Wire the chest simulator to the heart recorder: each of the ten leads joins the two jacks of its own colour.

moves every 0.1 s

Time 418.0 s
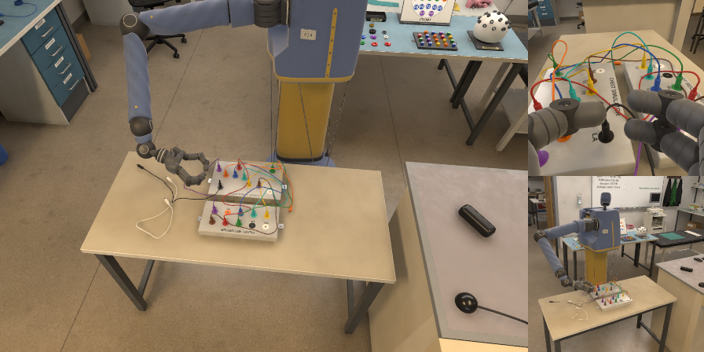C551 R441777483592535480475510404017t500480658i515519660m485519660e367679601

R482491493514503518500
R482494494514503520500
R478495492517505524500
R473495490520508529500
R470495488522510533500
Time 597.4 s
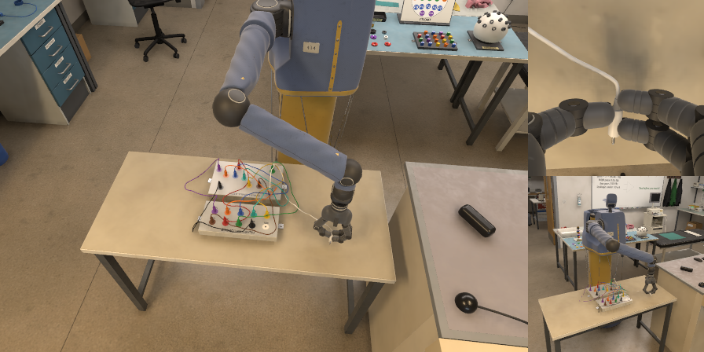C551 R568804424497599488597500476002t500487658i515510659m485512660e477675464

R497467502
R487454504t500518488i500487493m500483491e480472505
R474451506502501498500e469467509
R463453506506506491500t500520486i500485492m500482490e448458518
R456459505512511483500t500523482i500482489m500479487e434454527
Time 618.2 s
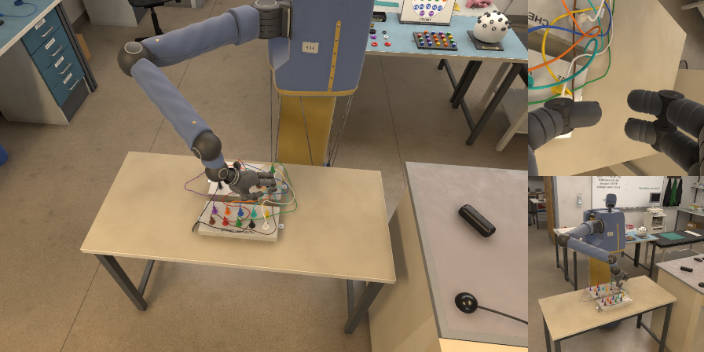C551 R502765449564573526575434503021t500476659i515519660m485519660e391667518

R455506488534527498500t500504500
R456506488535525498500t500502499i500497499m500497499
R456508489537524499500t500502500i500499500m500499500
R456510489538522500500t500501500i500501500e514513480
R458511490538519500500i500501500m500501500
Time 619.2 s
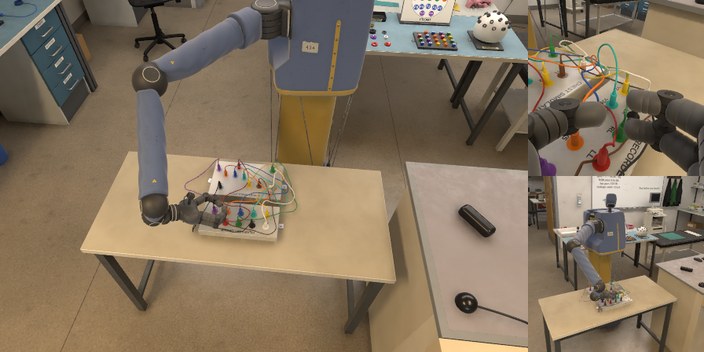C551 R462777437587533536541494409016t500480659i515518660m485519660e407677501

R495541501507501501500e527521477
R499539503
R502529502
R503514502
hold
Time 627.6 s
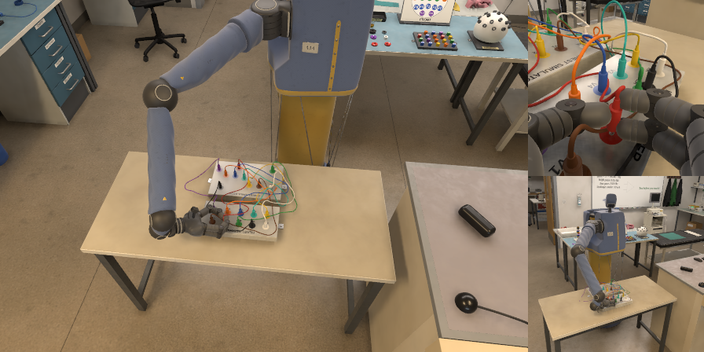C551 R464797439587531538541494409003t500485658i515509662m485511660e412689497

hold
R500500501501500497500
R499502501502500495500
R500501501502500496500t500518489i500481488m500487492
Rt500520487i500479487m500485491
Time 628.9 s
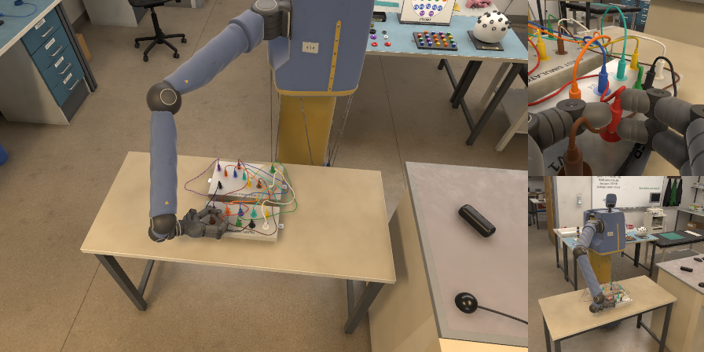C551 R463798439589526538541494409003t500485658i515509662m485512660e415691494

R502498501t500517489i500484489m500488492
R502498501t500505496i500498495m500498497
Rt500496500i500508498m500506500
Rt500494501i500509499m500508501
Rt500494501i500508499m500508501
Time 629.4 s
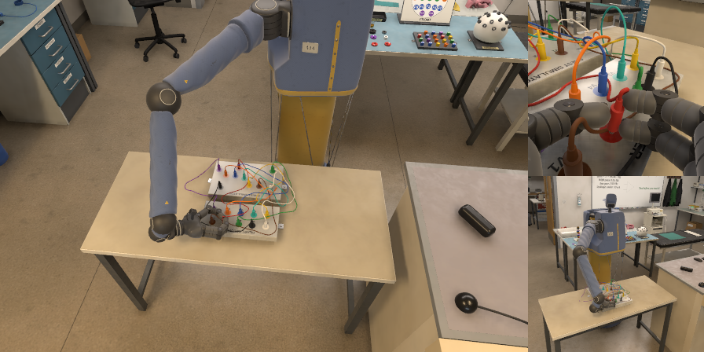C551 R463798439589526538541494409011t500482658i515516660m485516659e415691495

R499496500t500495502m500504501
R495494499t500499500i500501500m500501500
R493488497t500501500i500499500m500499500e501494498
R493482497e496490503
R495473499e492483502
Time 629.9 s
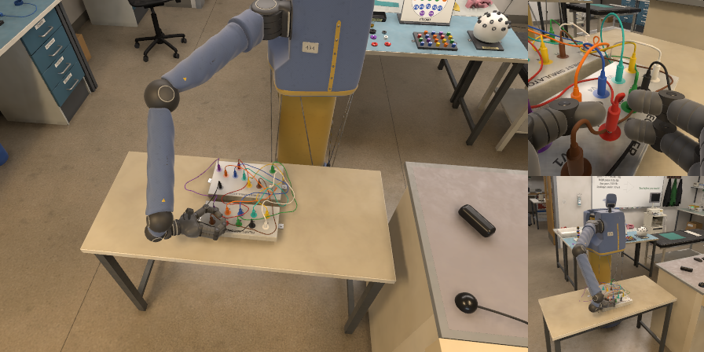C551 R461795437589526538541494409018t500479659i515520660m485519660e414687495

R498466501498500501500t500501500e491478506
R501462499486497503500e481470515
R501465499474494506500e469468529
R501473499465491510500e464471539
R501481499461488512500e466471538
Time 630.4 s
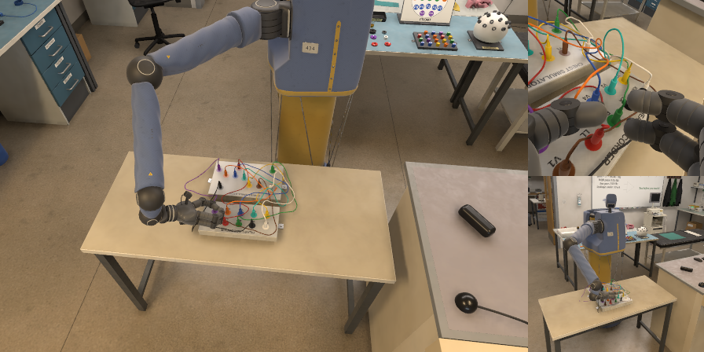C551 R460778437583545533549469418016t500480659i515519660m485519660e398671509

R501488497460485513500
R502492497461483515500
R502494497462480516500e483483526
R502495498464478518500e486490523
R502497498467476519500e490490517
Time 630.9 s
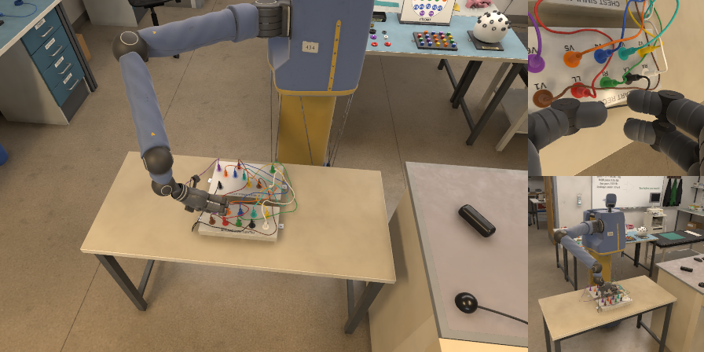C551 R460776435561578515577445467016t500480659i515519660m485519660e387659526

R502497498469475521500e493493513
R502497498472474523500
R503501499474473524500
R504508499478474524500
R503518500482477522500e504507492
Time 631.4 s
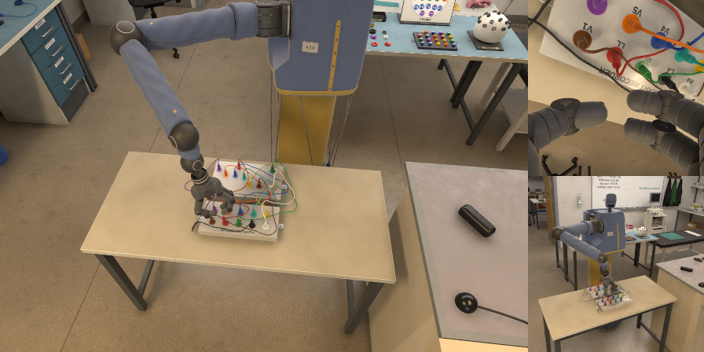C551 R460777433526596489592479532016t500480659i515519660m485519660e385654529

R501526501489486514500e503518492
R500529502496495506500
R500518501
R501506501
hold
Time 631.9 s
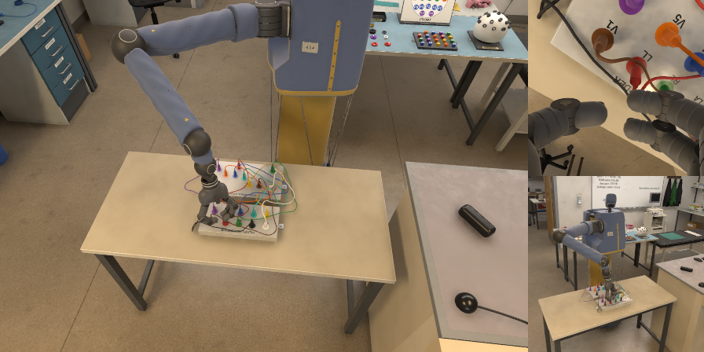C551 R459788432512597479587500549016t500480659i515519660m485519660e386659526

hold
hold
hold
R500499500
hold
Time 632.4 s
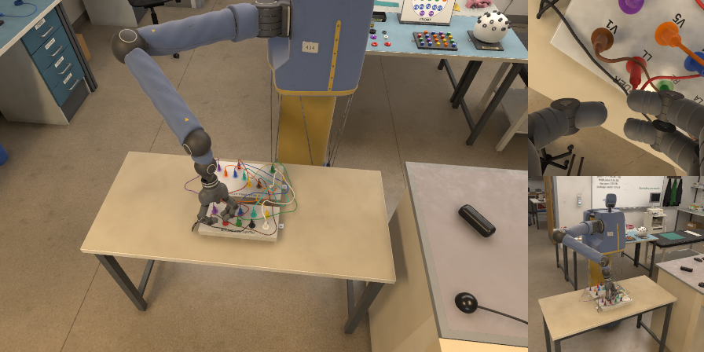C551 R459788432512597479587500549016t500480659i515519660m485519660e386659526

hold
R501498501
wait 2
R500502498
R499505495
R499507496
R500508499i500501501
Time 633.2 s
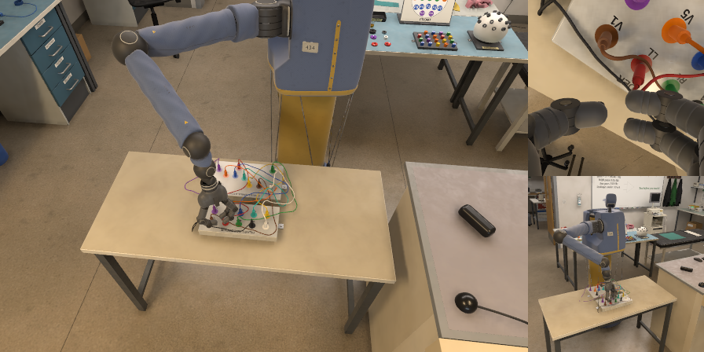C551 R459790430512597479587500549015t500480659i515517658m485519660e387660525

R501508501i500502503
R501508502
R501507502i500505505
R501506502
R501505502i500508506
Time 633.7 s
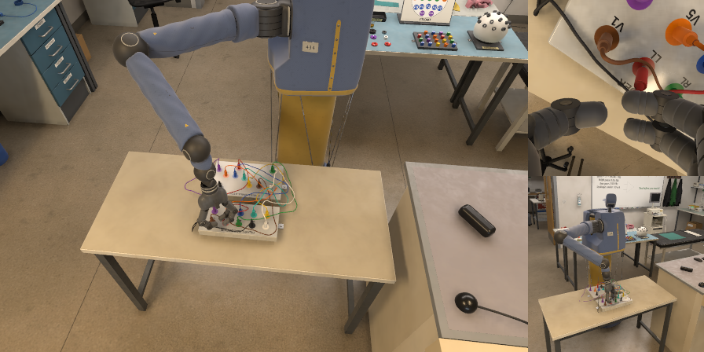C551 R459793430512597480587500549014t500480659i515514657m485519660e388661524

Rt500499500i500509507
Ri500509507
Ri500507507
hold
R501504503
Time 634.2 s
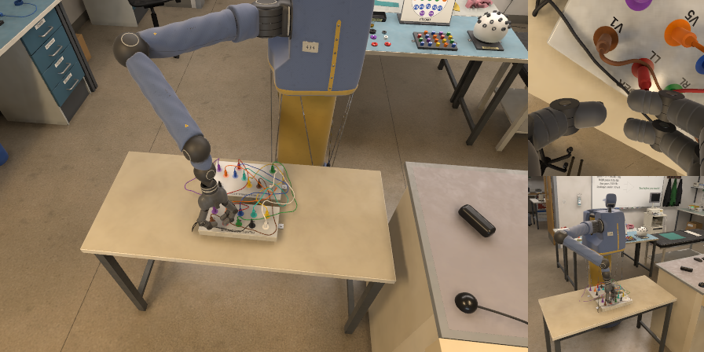C551 R459793430512597480587499549017t500480659i515519660m485519660e388661524

R502504504
R503504504
R503505504i500505505
R502506504
hold
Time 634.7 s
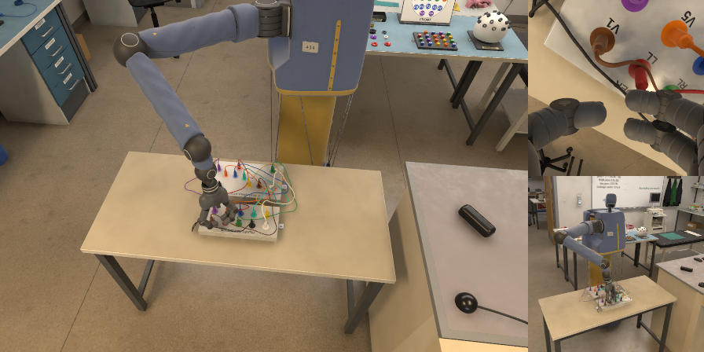C551 R459793431512597480587499549016t500480659i515517660m485519660e388662524

R501506503
hold
Ri500509506
hold
Ri500510506
R502506504
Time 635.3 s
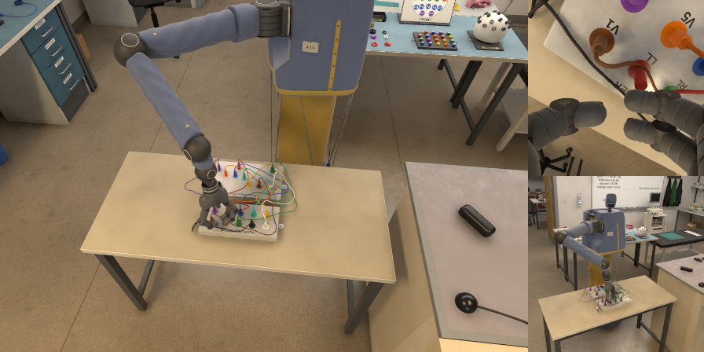C551 R459793431512597480587499549016t500479659i515517659m485519660e388662524

R503506505i500511506
R503508505
R502508503
R501507503i500510506
hold
hold
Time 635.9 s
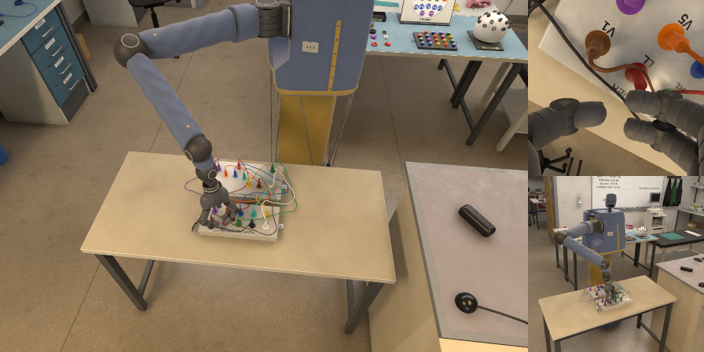C551 R460794432512597480587499549016t500480659i515518659m485519660e388662524

R500507502i500511507
R499508502
hold
Ri500511508
hold
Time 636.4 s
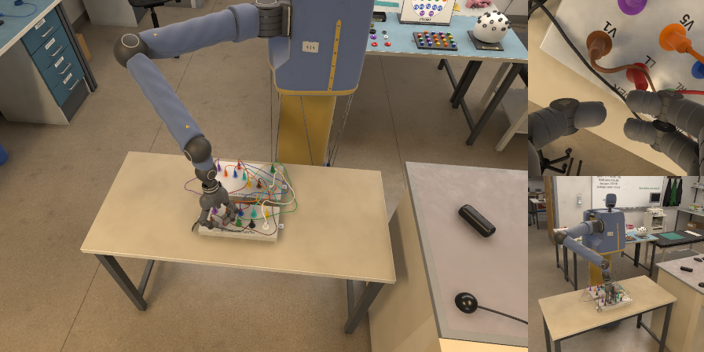C551 R460794432513597480587499549017t500480659i515518659m485519660e388662524

hold
R501504503
R501500503i500512509
R501496503e499498502
R502491503
R503485503i500509505
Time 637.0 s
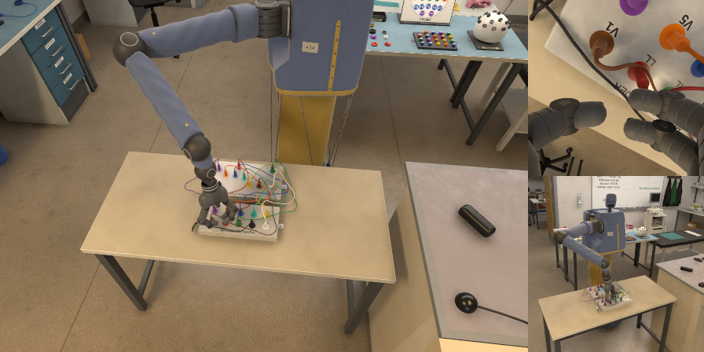C551 R459793432512597480587499549018t500480659i515521663m485519660e387661525

R503479502
R502472501i500502499
R501469501i500493495
R500472501i500491494e498490505
R501477501i500493495e498490505
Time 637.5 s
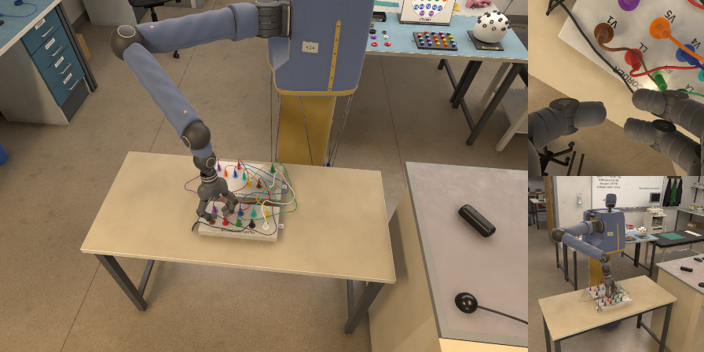C551 R460779432512597479587500549019t500479659i515523663m485519660e385656528

R501487501
Ri500498499
hold
hold
R501479501
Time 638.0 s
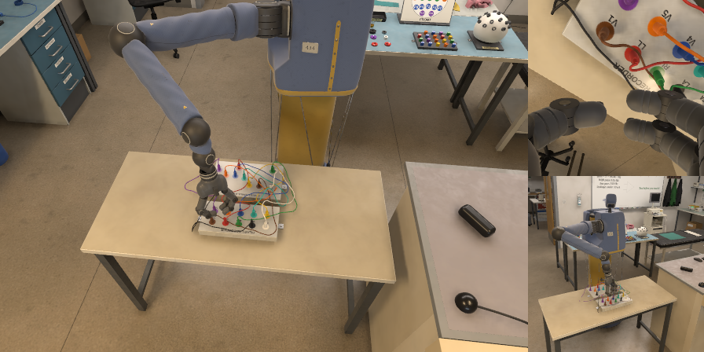C551 R460776432512597479587500549017t500480659i515519660m485519660e385654529

R502457501
R505441501e499478508
R511439501e504474502
R529448500502500501500
R543464499
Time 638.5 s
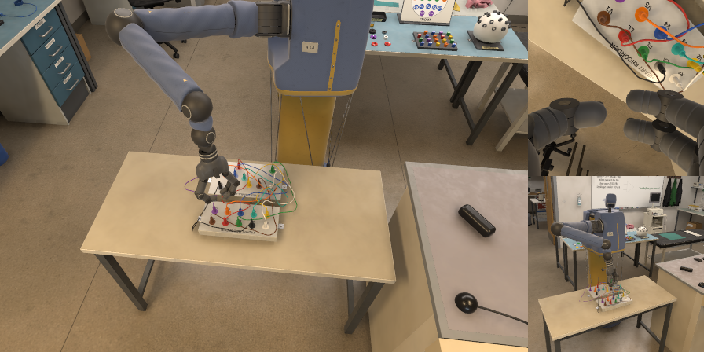C551 R465751432512597479587500549017t500479659i515519660m485519660e387644530

R534481499502500501500
R515493500
hold
R499499502
hold
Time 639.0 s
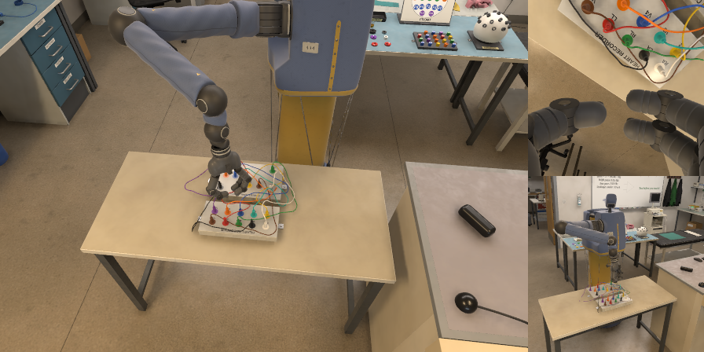C551 R473746432511598481587500549017t500479659i515519660m485519660e391640525

hold
R503498501
R503498501
hold
hold
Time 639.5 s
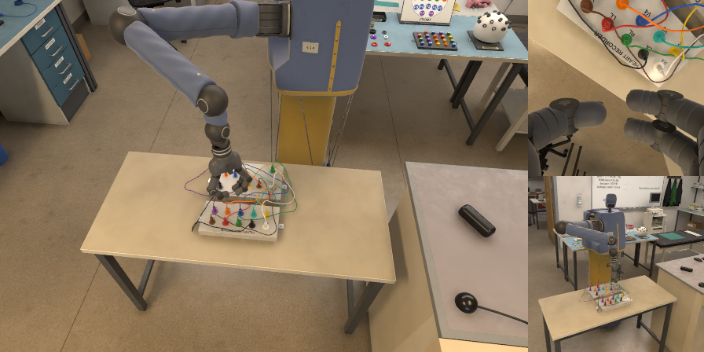C551 R473746432511598481587500549017t500479659i515519660m485519660e391640525

hold
R528502500501500501500t500492500i500509500m500509500e514496481
R556506499t500484501i500517502m500517502e530492462
R571509498502500502500t500482508i500524515m500524515e540493452
R570509499503500501500t500475517i500521515m500521515e542496454
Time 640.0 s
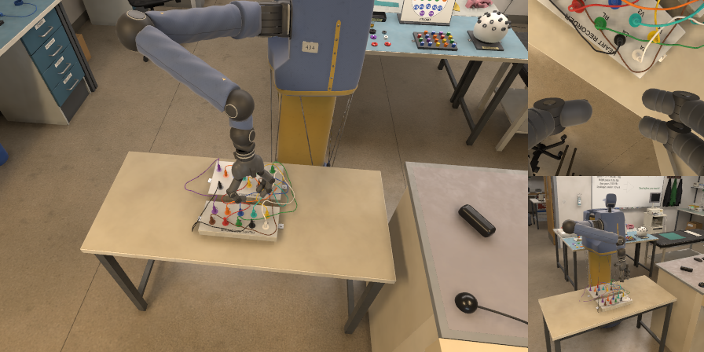C551 R495750431509598483587500549054t500463664i515539670m485539670e402637511

R567509500503500501500t500481515i500514511m500514511e544498456
R566508500i500510505m500510505e546500458
R567509500501500501500e548502459
R567509500501499500500t500499500m500504502e551505461
R565509500501499500500e550506465
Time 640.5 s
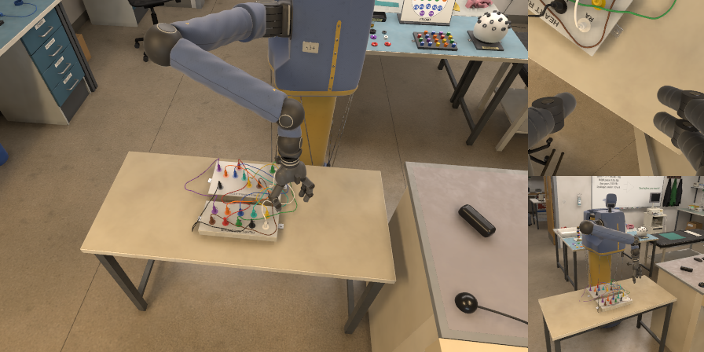C551 R526754431507599486587500549083t500446677i515552678m485552678e429636489

R561508500501500500500t500499500e547505470
R551506501e541506476
R539505501e530507483
R521502501
hold
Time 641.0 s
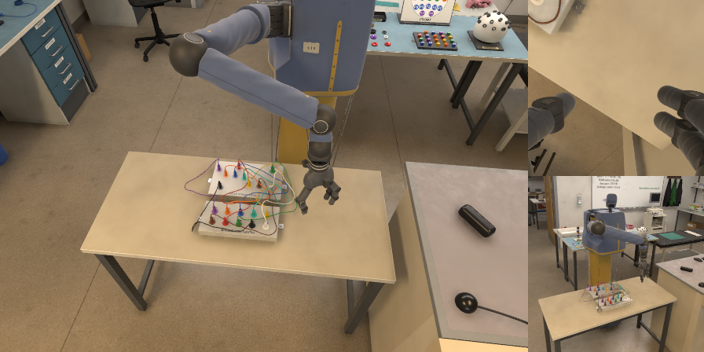C551 R550758431507599488587500549084t500446677i515552678m485553678e448637477

hold
hold
hold
hold
hold
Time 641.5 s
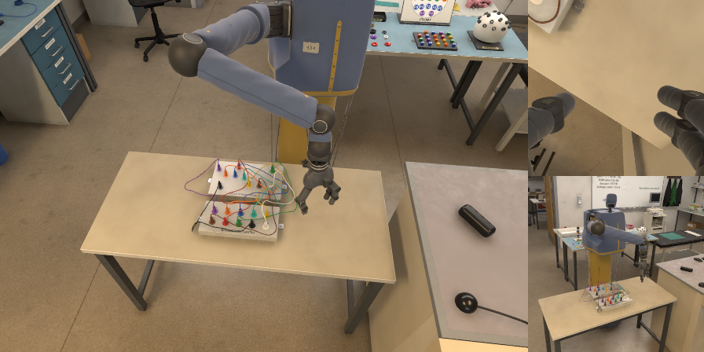C551 R550758431507599487587500549084t500446677i515552678m485553678e448638477

hold
hold
hold
hold
hold
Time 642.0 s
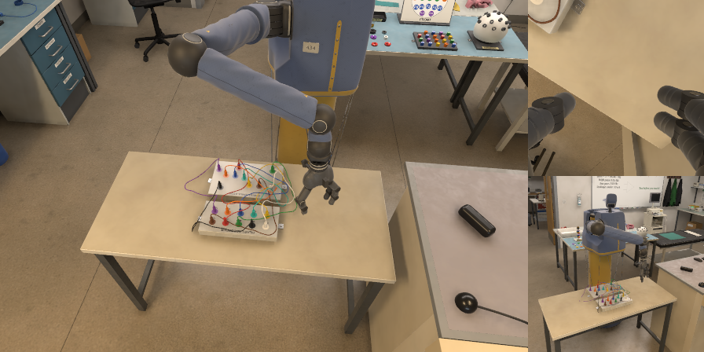C551 R549758431507599487587500549084t500446677i515552678m485553678e448638477

hold
hold
hold
hold
hold
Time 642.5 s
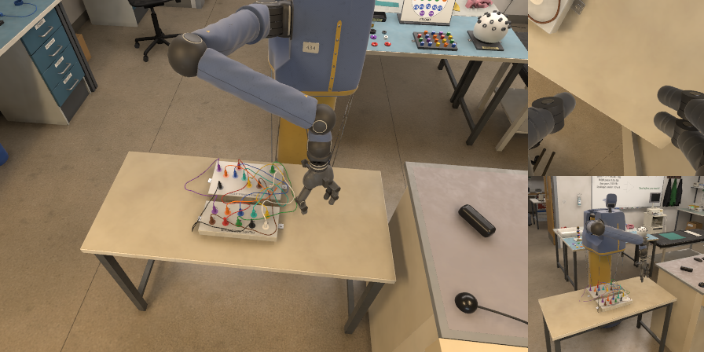C551 R549758431507599487587500549084t500446677i515552678m485553678e448638477

done
